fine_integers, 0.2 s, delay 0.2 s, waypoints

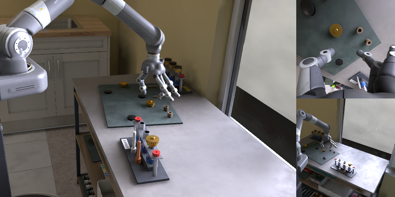R 655 -129 111, 1 -3 -100, 33 -94 3, 68, tips 0 -46 176, 30 125 157, 0 45 178, -30 125 157. Base. Camera -284 -1272 759, 57 71 -42, 80 -60 6
65457,-12914,11137,30628,5280,86,6787,0,-4633,17552,3034,12472,15694,0,4484,17797,-3034,12461,15707,0,0,0

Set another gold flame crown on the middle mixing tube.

69458,-7791,7953,30532,5814,93,6880,0,-4673,17555,3034,12452,15712,0,4512,17744,-3034,12428,15657,-14,0,5
